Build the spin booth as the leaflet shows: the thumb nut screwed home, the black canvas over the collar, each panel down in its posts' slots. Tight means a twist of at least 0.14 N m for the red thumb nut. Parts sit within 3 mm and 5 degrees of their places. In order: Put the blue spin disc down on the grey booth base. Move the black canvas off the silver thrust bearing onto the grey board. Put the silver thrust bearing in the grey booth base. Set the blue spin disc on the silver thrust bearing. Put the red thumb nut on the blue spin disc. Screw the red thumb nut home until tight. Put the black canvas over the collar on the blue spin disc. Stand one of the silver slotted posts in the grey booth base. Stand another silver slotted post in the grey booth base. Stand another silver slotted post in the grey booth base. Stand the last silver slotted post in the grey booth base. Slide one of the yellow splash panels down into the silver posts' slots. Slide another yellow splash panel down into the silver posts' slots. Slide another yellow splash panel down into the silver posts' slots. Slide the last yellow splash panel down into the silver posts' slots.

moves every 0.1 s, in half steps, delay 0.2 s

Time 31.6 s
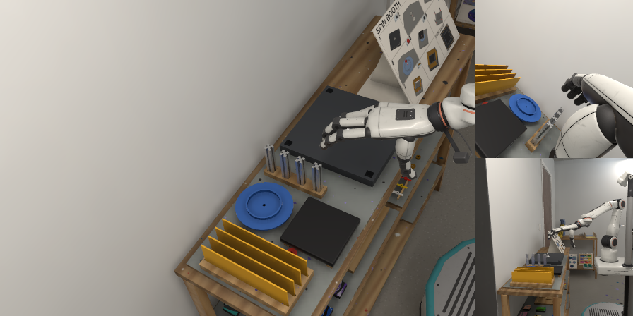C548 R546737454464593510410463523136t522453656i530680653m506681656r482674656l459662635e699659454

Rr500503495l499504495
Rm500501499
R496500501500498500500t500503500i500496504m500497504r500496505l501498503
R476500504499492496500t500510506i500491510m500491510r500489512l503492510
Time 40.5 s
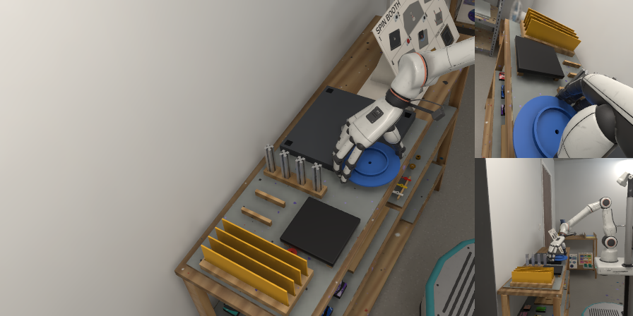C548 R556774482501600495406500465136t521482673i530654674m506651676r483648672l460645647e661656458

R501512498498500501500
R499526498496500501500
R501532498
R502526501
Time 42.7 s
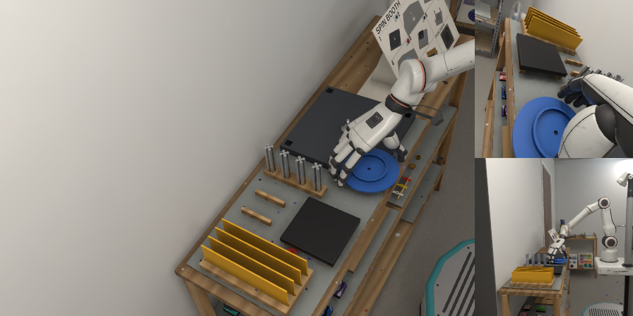C548 R556778481500600493406498465136t522471667i530662668m505663670r482664664l461657639e658656459

R497404497500502500500
R493402488498508499500
R477426469498518499500
R459456452498528499500
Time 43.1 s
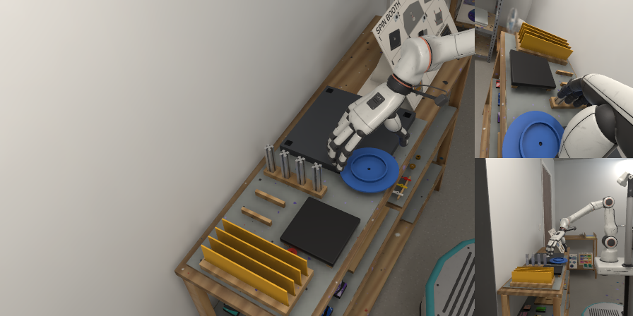C548 R555759480499600494406497466136t521471667i530662669m505663670r482664664l461658638e666655455

R453484444498534499500
R451494442498534499500
R454498445499532502500
R457498450499530504500
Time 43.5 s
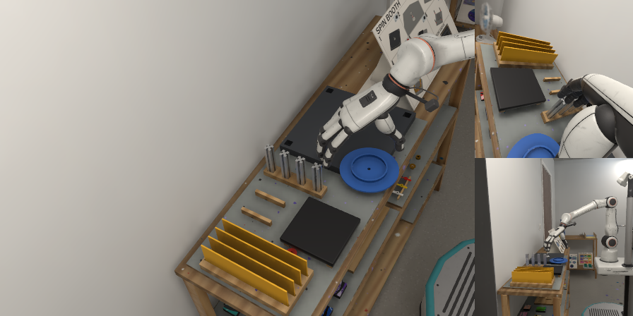C548 R546751470500600493401499488136t521471667i530662669m505663670r482664664l461658638e671655452

R461498453499528504500
R463498453499526502500
R461498453499526502500
R461498453499526502500
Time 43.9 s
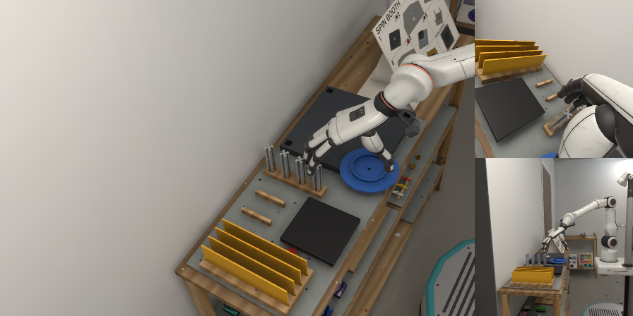C548 R537751460498600493401499511136t521471667i530662669m505663670r482664664l461658638e669655452

R461500453499528502500
R459500450498528501500
R456500445498532501500
R454508445499534502500
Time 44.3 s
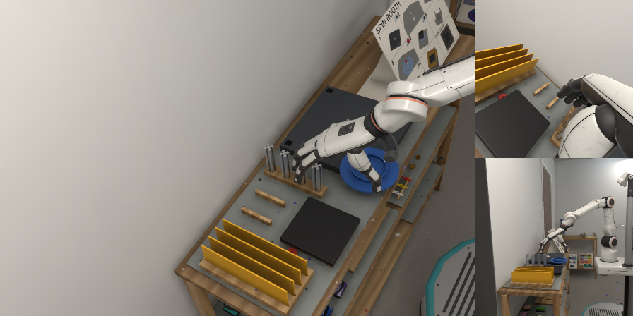C548 R527751449496600493405499532136t521471667i530662669m505663670r482664664l461658638e663655451

R454526447499532502500
R465552460499524502500
R483576479499512502500
R496582493
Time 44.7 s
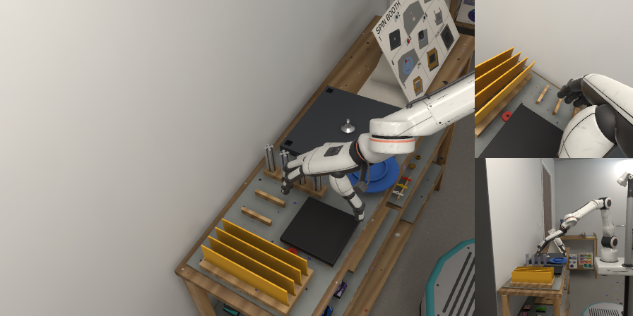C548 R517755438494600494416498554136t521471667i530662669m506663670r482664664l461658638e650658448

R502566501
R504542501
hold
R504500501
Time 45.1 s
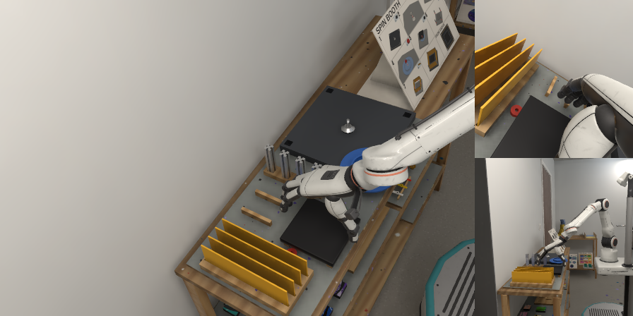C548 R515771436494600494418498557136t521471667i530662669m505663670r482664664l461658638e641661445

hold
hold
R504514507t500502501i500499500m500499500r500496503l499498501
R505530512t500507503i500497502m500498501
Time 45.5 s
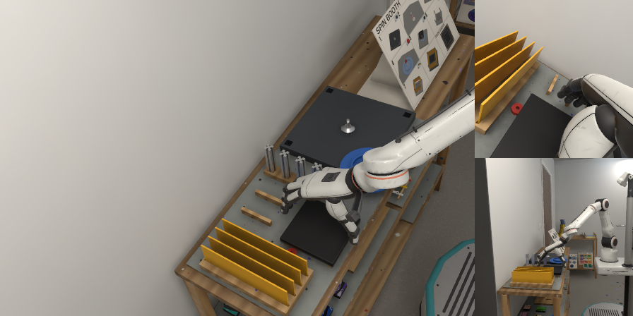C548 R515772436493600494417498556136t521471667i530662669m506663670r482664664l461658638e640661445

R504538509498502499500t500503502i500498502m500497502r500498501
R503532503t500504501i500498500m500499500r500499501
R502518501500500500500t500511503i500494502m500496501
R502506501t500498499i500499500m500499500
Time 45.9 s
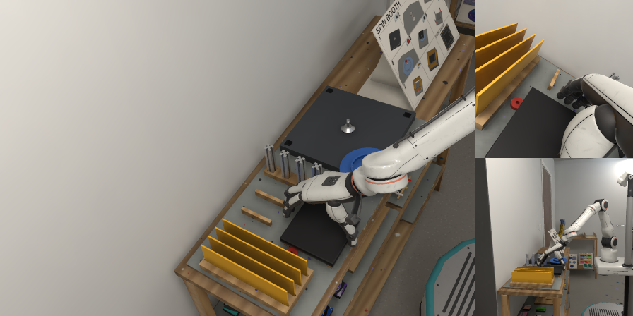C548 R516778437493600493418499557136t521475669i529660670m506660671r482660666l461652642e638662445

Rt500503501i500497502m500498501r500495503l499500500
Rt500508503i500494503m500497501
Rt500510503i500494503r500495503l499500500
Rt500493498i500501501m500498503r500496502l499498501
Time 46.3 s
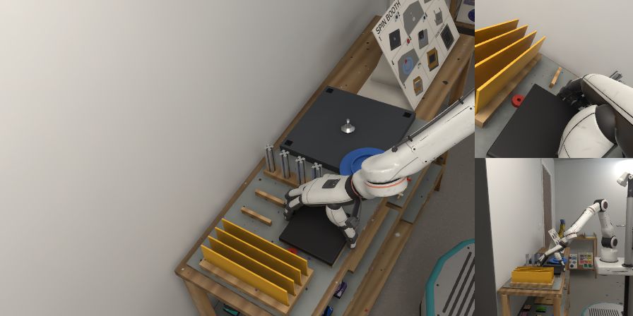C548 R516780437493600493418498557136t521479670i529656671m506658671r482658669l461650644e637662444

Ri500505498m500494505r500495503
Rt500497500i500502499m500503499r500500499l499504498
Rt500507503i500498501m500502498r500501500l499505497
Rt500512504i500495502m500502497r500501499
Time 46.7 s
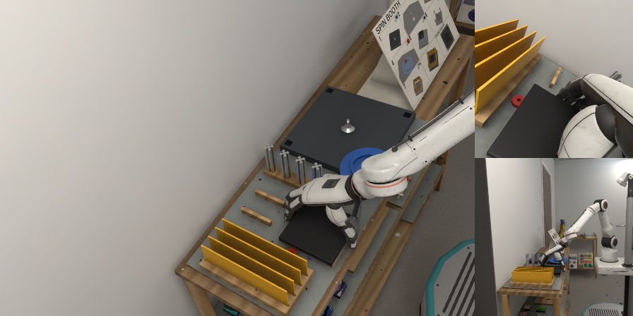C548 R516780437493600493418498557136t521475670i529657672m506653676r482652672l461645647e637662444

Ri500495502m500499500
Rt500506502r500499501l500501499
Ri500495502m500499501r500499500
hold
Rr500498501l499503498
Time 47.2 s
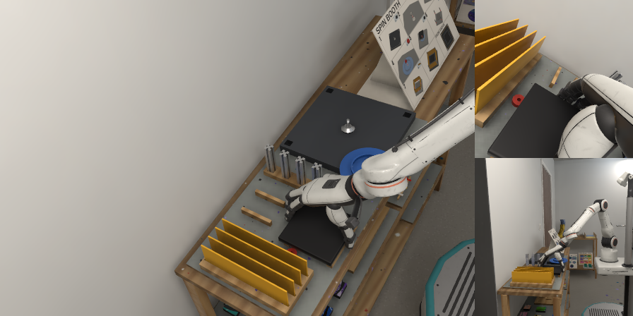C548 R516780437494600493418499557136t521484673i529655673m506656673r482653671l461647646e637662444

Rt500505502i500496502m500499501r500499500l499503499
Ri500495502
Rt500506502m500498501r500499500l499501499
R502496501t500507502m500498501r500501500l500499501
R501486502
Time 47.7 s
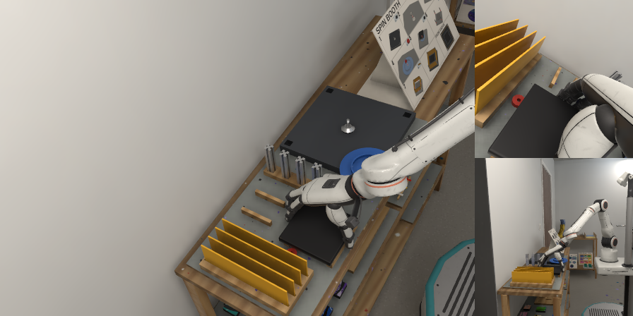C548 R516780437494600493418499557136t521484674i529653674m506654674r482652671l461648645e637662444

R498474506i500495502
R480470520r500499500
R460474535
R444484547i500495502
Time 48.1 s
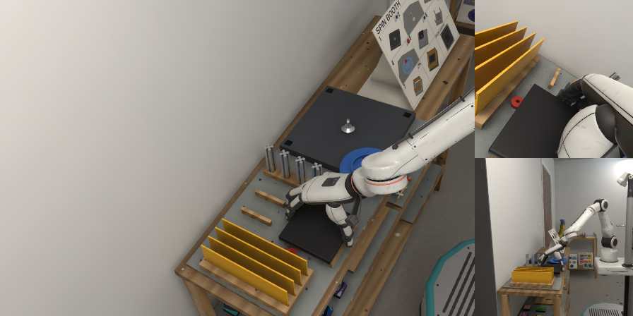C548 R516778438494600493418498557136t521485675i530653674m506652675r482653671l461647646e638662445

R438492554r500501500
R435496558m500499501
R438496554t500511503i500489504m500493503l500498501
R443500551t501511504r500499500l500495503
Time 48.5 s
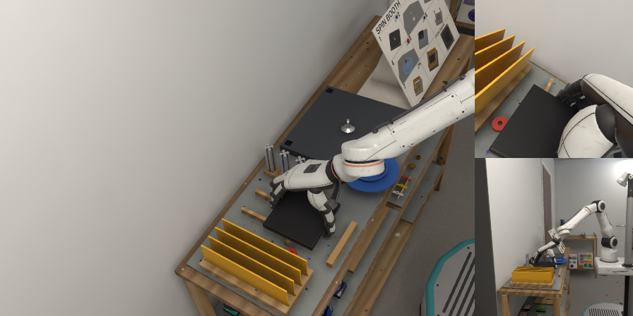C548 R504774447494600493418499557136t521486675i530652675m506652675r482652671l461647646e631665447

R451506545
R470516527
R491520510
R502516501
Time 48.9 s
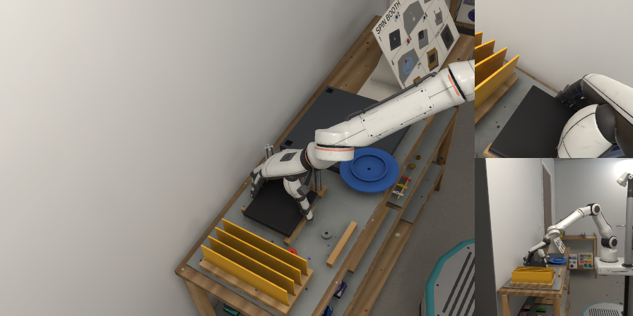C548 R492776458495600493418500557136t521485675i530650676m506648678r482652671l461643648e621671450

hold
hold
hold
R506504500
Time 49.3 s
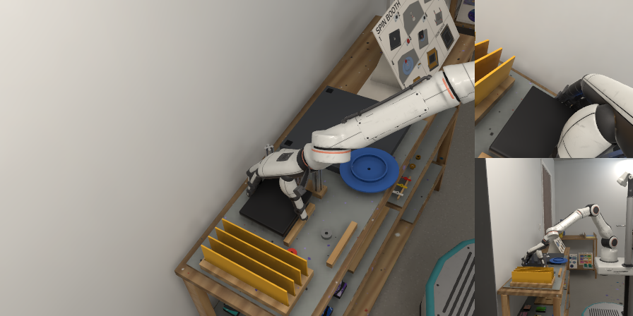C548 R490777460492600494418497557136t522485676i530648677m506646677r482652671l461642649e619672450

R507500498
R511500499
R513502497
hold
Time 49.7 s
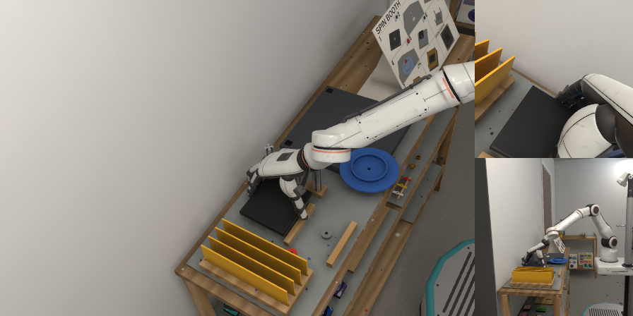C548 R490777460493600494418498557136t522487676i530648677m506647678r482652671l461642649e620672450

hold
R506502500t499509502i499493502m500495501r500501500
hold
Rt499506502i499495502m500496501
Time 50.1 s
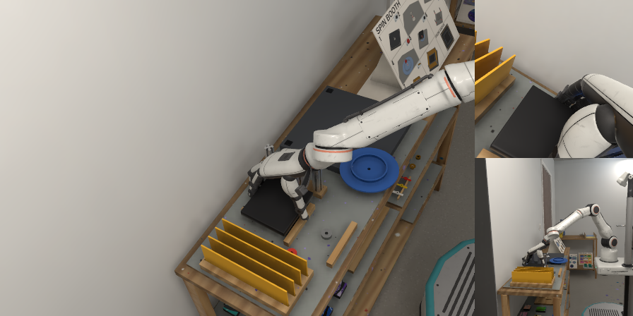C548 R491777459493600494418498557136t522488676i530649677m506649677r482652671l461642649e620671450

Rt500502500i500498500m500499500r500499500
Rt500499500i501500500m500501500r500499500
Rt501499500i501501499m500502500r500501499l500501499
Rm499502500r500503498l500502499
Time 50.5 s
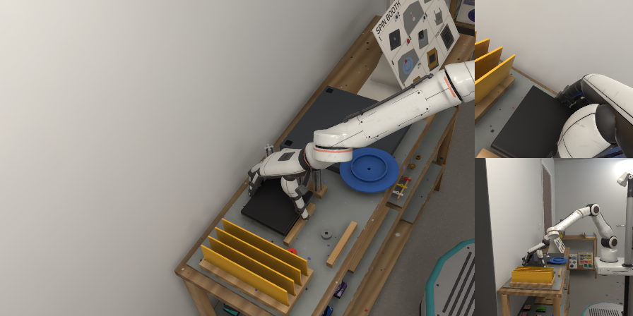C548 R491777460493600494418498557136t521487676i530650676m507649677r482652671l461642649e621671450

Rt500498500i500502499m499503499r500504498l500503498
Rt500493497i500506497m499507497r500506496l500506497
Rt500484491i499510493m499510494r500510494l500511493
Rt500486492i499507495m499511493r500508495l499513492
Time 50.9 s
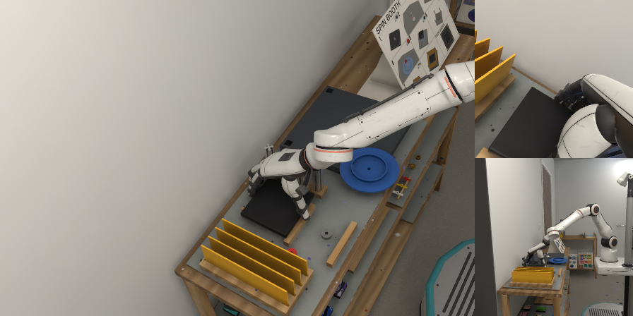C548 R491777459493600494418498557136t522485675i531652675m507651677r482655669l461643648e621671450

Rt499494496i499503498m500505497r500503499
Rt499500500i500499501m500500501r500498502l499504497
Rt500501500m500498502r500496503
R502494499t500501500m500498501
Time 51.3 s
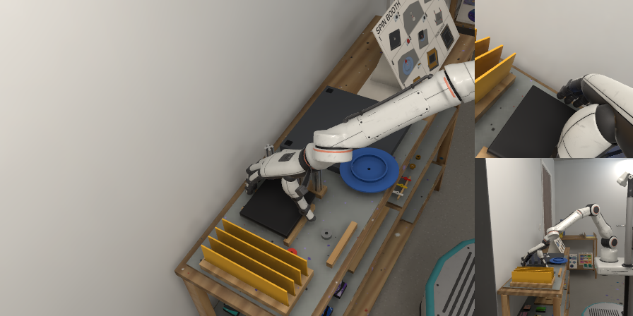C548 R491778459494600493418499557136t521472670i530660670m506662671r482663664l460655640e620671451

R502476499
R507456498t500502500
R526446486
R549448471
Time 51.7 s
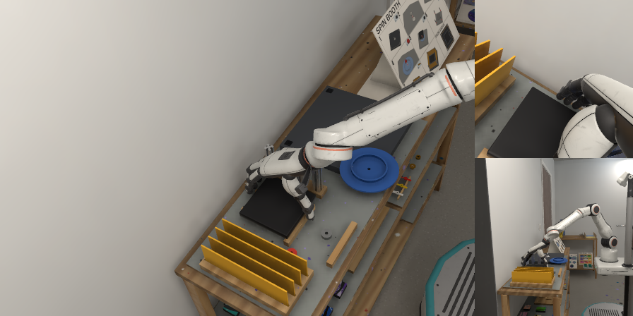C548 R491774459493600493418498557136t521473670i530658671m506659672r482660667l461654641e621671450

R571458458
R583474451
R586482448
R583482449
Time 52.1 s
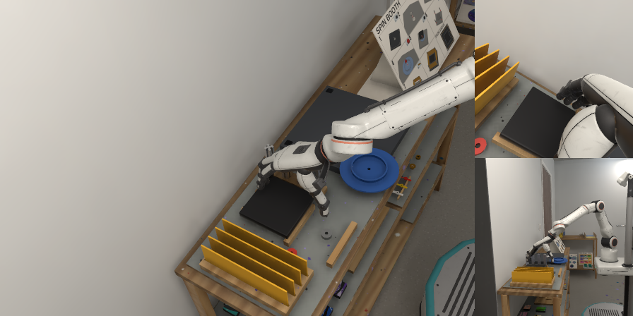C548 R503765452492599493418498557136t521475669i530658671m506659672r482660667l461654641e632664449

R568486460
R548492473499500496500
R524496488
R509498498
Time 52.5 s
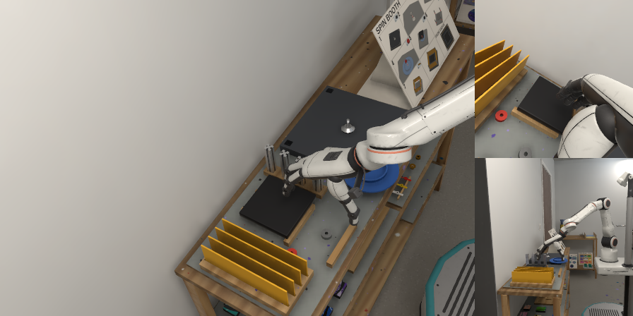C548 R518761442492599494418497557136t521474669i530658671m506659672r482660667l460654641e647658447

R502500501
hold
hold
hold
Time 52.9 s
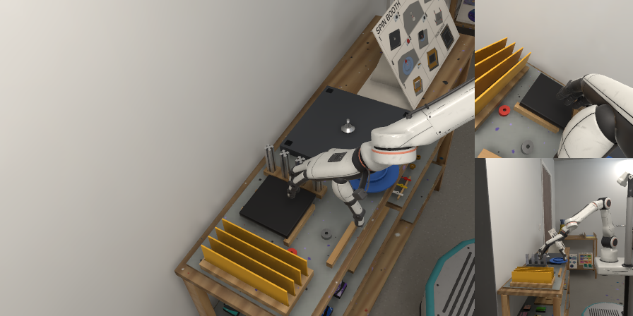C548 R520761441494600493418499557136t521474669i530658671m506659672r482660667l460654641e649658447

Rm500498500
Rt500502502i497497502m500477502r500488503l500500499
Rt500505504i494494504m500435487r500444498l502472511
Rt500510505i493490505m502416455r502405462l507423500
Rt501509504m503434437r503417436l509406461
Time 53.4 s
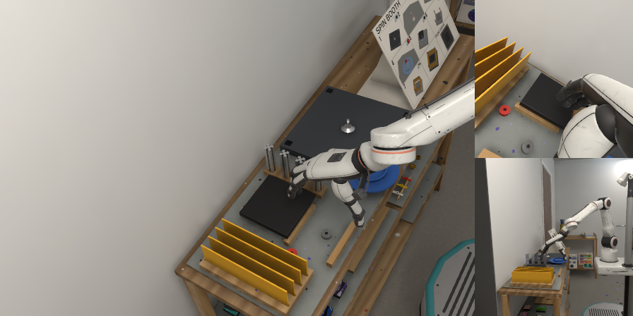C548 R520761441494600493418499557136t521475670i528657672m506644673r482651669l461652643e649658447

Ri497495502m503470451r502460439l507438433
Rt500501501r501492464l503480450
Rm500498493r501500486
Rm500499497r501500493l501500497
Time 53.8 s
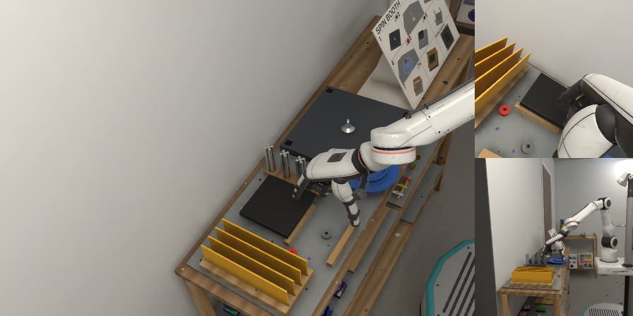C548 R520761441494600493418499557100t522485675i522649676m509563610r485557604l470554597e649658447

Rl501500497
R502500501500504500500t500510502i500495502l500501496
R502502499500510500500t500512502i500490502
R501504496501518498500t500511501i500490501
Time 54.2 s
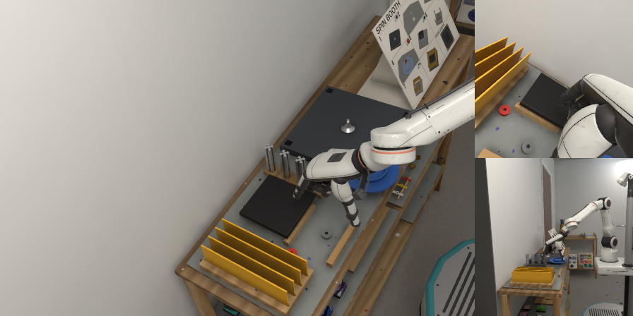C548 R520761441494600493418499557099t521484675i521648676m509562606r486557594l470555587e649658447

R502508494501526498500t500511500i500489500
R502510494501530498500t500509500i500489500
R502510492502534499500t500510500i500488500
R502512492503534497500t500510500i500488500
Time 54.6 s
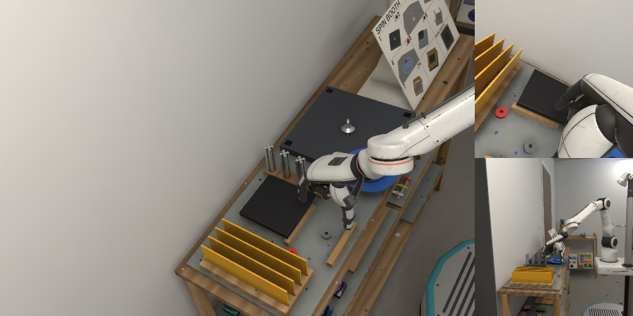C548 R520763440494600494428500570075t522501677i521633678m509562605r486557594l470555585e646659446

R500514492501534496500t500510500i500489500
R500512492501534496500t500509499i500488497
R502512492501532496500t500509499i500488490
R502512492501534496500t500508496i501488483
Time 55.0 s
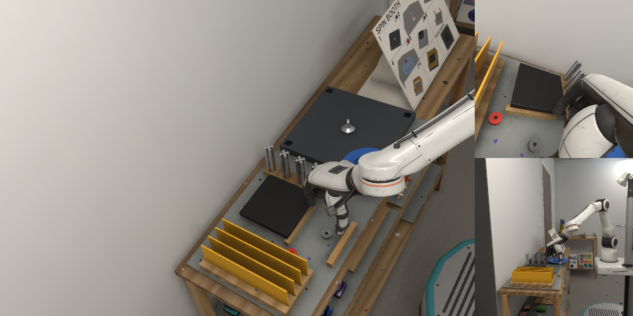C548 R520766438494600497449500586056t522513677i521618678m509562605r486557594l470555585e638662442

R500512494501534496500t500509490i502489482
R500512492501534496500t501510482i502490489
R502512494501534496500t501506486i501497496
R502512494501534496500t500504490i500497499
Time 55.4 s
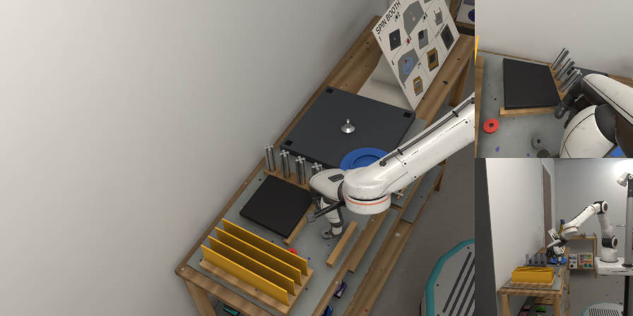C548 R520768437496600499473500596034t522525670i523600658m509562605r486557594l470555585e630666438

R500512494501534496500t500504495i500497500
R500512492501534496500
R500512492499532496500t501503498
R502512494499530496500t501503499
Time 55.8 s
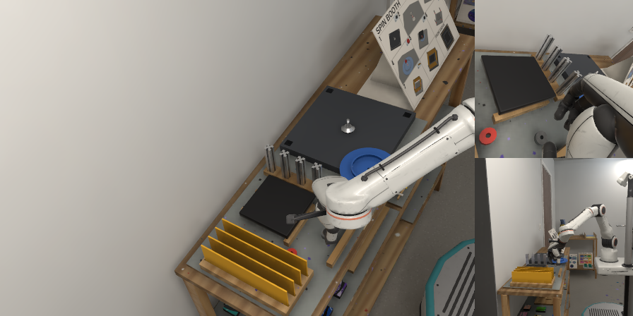C548 R519771435498600501499499600025t523532656i524596657m509562605r486557594l470555585e621673434

R501512496501528496500
R501516496501522498500i500499500
R501524498500512500500t500503499i500496498m500500499r500500499l501500498
R502522501t500502500i500499499m500501500r500501500l501500500
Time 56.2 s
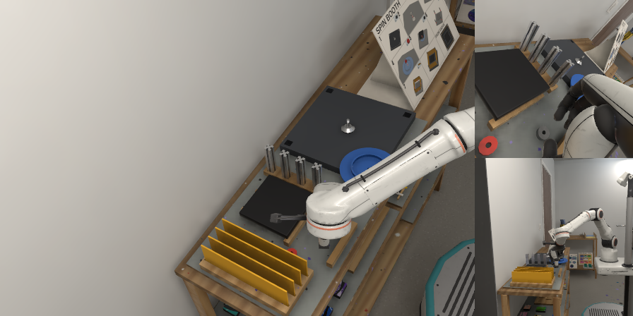C548 R519774434500600501522499598022t524535654i524595657m509562605r486557594l470555585e613680431

Rt500502500i500498499m500501500l500500499
R504500501i500501501m500500501r500500501l500500501
hold
R502498501t500501500
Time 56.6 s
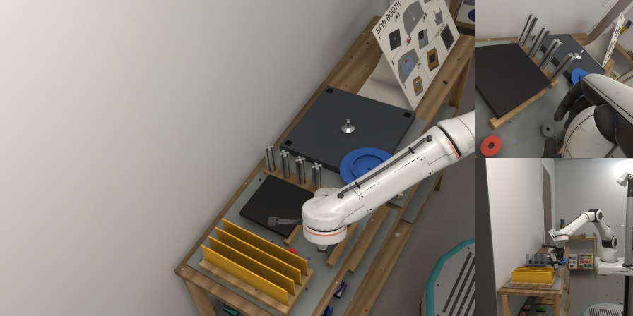C548 R519778433500600501525499597019t524538654i524593656m509562605r486557594l470555584e610683430

R503506505
R509520515501500498500
R510530519
R509532515
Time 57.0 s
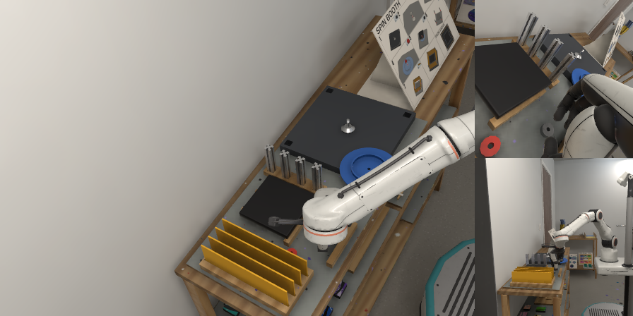C548 R520779434501600501525499597018t524538654i524594657m509562605r486557594l470555585e610683431

R506530508
R505526503
R502516501
R502506501
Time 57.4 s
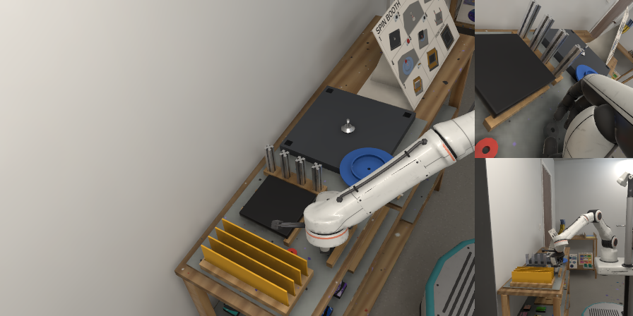C548 R521786437501600502525498597018t524539654i524594657m509562605r486557594l470555585e609684431

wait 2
Rt500505501i500496501
R502502501
hold
R502502499t501503499i501495500
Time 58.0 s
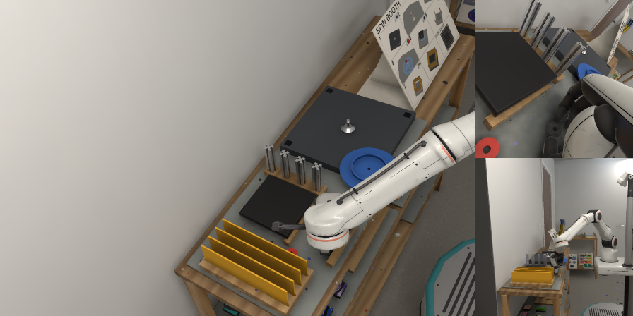C548 R521787437501600502525498597017t524539654i524594656m509562605r486557594l470555585e609684431

Ri501495500
Ri500495500
Rt500497500i499500500
Rt500499499i500498499m500500499r500500498l500500499
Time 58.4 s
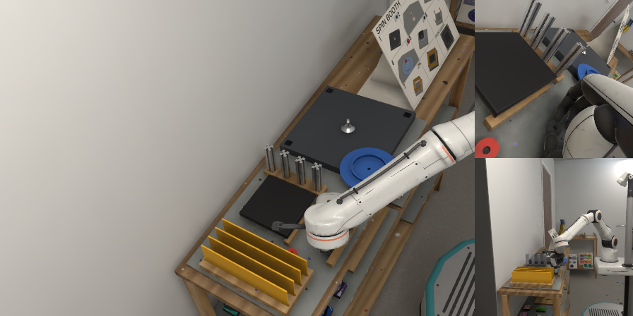C548 R521787437501600502525498597010t524544654i525590656m509562605r486557594l470555585e609684431

Rt500502499i501497499m500500495r500500496l501500496
Ri500496499r500500496
Rm500500495r500500496l501501496
Rt500502500i500497500m500500496r500500496l501501496
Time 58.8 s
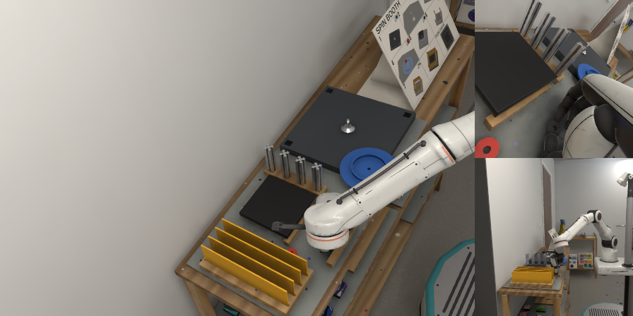C548 R521787437501600502525498597011t525543654i525589656m509562604r486557592l470555584e609684431

R502498501m500500496r500500496
R502490501m500500496r500501496l500501497
R502480499t500503499i500496499m500500496r500501496l500501497
R502466499t500504499m500501496l500501497
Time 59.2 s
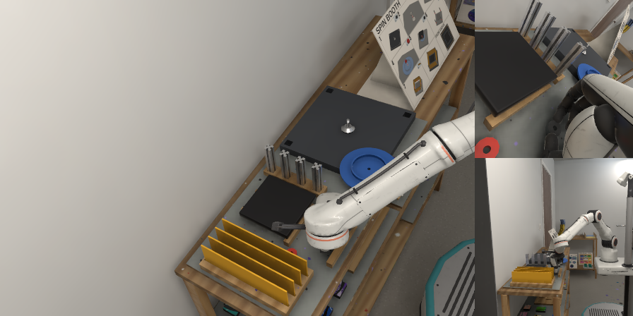C548 R521787437501600502525498597009t524544654i525588656m509562597r486557587l470556578e609684431

R502454501r499501497l500501498
R502432501m500501498r499502498
R503412503l500501499
R504400509500496500500
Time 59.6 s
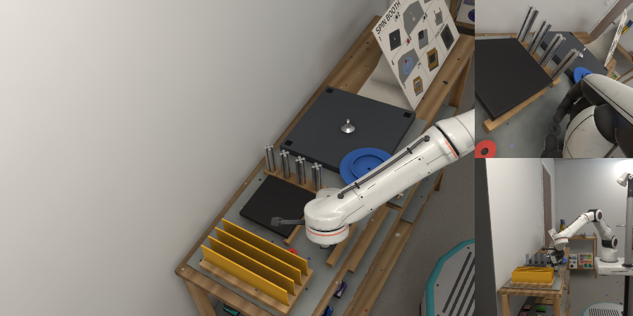C548 R521781437501600502525498597009t524544654i525587656m509562592r486558583l470558575e610682432

R506402518500490500500
R513426537500480500500
R516456556502470501500
R518480565502466501500
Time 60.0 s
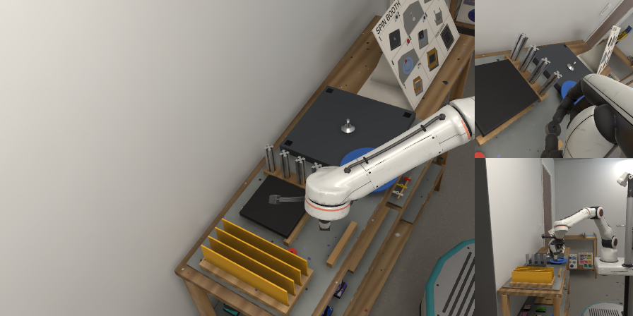C548 R521761439500600501521499598009t524544655i525587656m509563591r486559582l469559574e616676434

R520492567502464501500
R521498563500464500500
R519498563500464500500
R518498567501464502500
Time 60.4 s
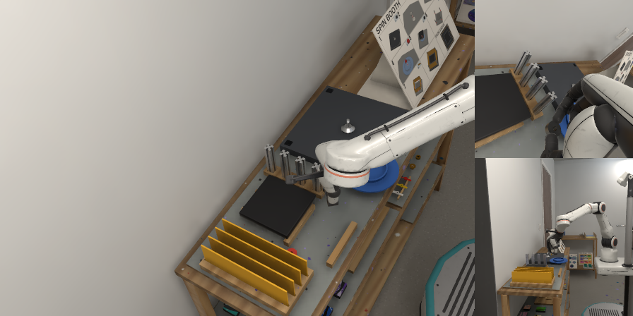C548 R524755452501600502496498600009t524544655i525587656m509563591r486559582l469559574e629666441

R518498565501466502500
R521496563501466502500
R520496565501464502500
R518496565501466502500
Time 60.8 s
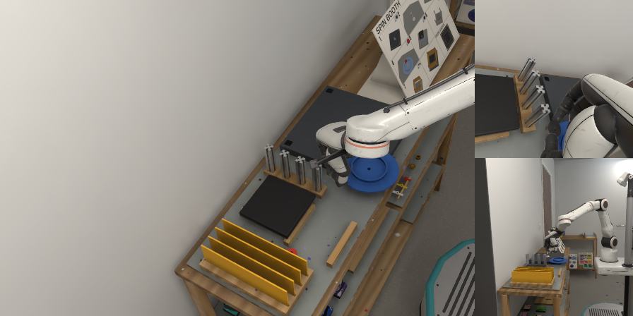C548 R528756465501600501469499595009t524544655i525587656m509563591r486559582l469559574e641660447

R518498567499466502500
R518498567499464502500
R520496567501464502500
R520496565501466502500
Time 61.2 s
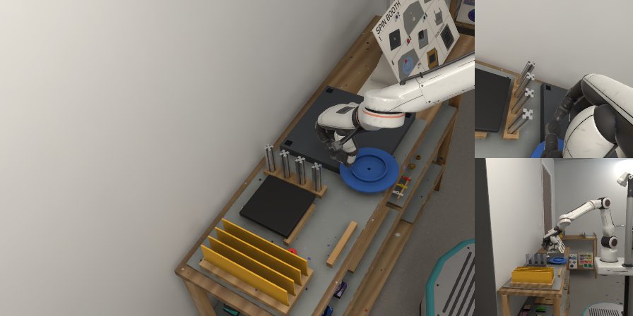C548 R532755479500600501445499584009t524544655i525587656m509563591r486559582l469559574e652657452

R518498565499466502500
R518498565499466502500
R517496562501468502500
R516496558501470502500
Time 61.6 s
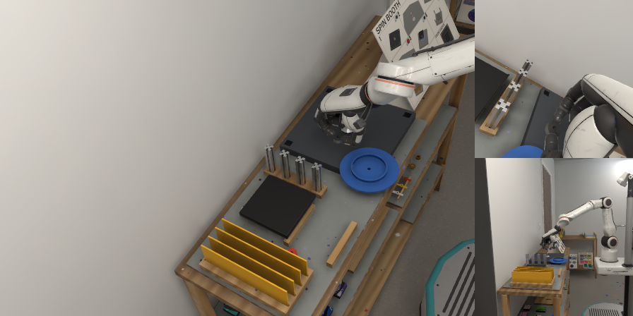C548 R535756493500600501424500565009t524544655i525587656m509563591r486559582l469559574e659656454

R515498554499474502500
R515498554500474500500
R514498551502474501500
R514498551501472502500
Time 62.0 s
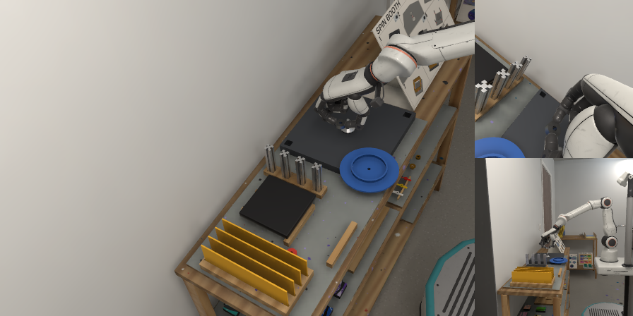C548 R539755506500600500411499546009t524544655i525587656m509563591r486559582l469559574e660656456

R515498554499470502500
R516500558500470500500
R515512554500472500500
R514542543500478500500
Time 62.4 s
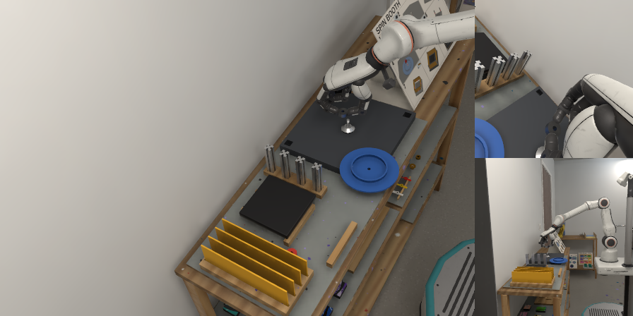C548 R541755517499600500403499525009t524544655i525587656m509563591r486559582l469559574e658656460

R510562525500486500500
R506558510
R503538503
R502516499
